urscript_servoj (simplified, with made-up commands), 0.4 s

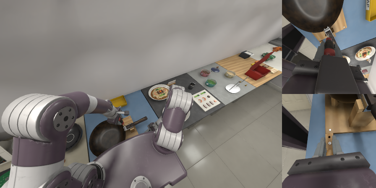R joints 44 50 64 86 58 37 -26, 186 -154 42, -5 77 -64, 99 11 5, 24. L joints -32 1 40 112 22 23 65, 303 -4 258, 0 -17 -98, 80 -60 10, 31. Torso joints 883. Base. Camera 10 -32 892, 56 -25 -79, -41 -91 0
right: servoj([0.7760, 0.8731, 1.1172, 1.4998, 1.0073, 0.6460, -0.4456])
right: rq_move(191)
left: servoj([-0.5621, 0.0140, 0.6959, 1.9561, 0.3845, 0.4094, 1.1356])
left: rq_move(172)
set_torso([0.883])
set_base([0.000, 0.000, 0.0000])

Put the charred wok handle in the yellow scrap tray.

right: servoj([0.7535, 0.6108, 1.0657, 1.7417, 1.0012, 0.6701, -0.3354])
right: rq_move(105)
left: servoj([-0.5623, 0.0173, 0.6981, 1.9536, 0.3874, 0.4084, 1.1331])
left: rq_move(198)
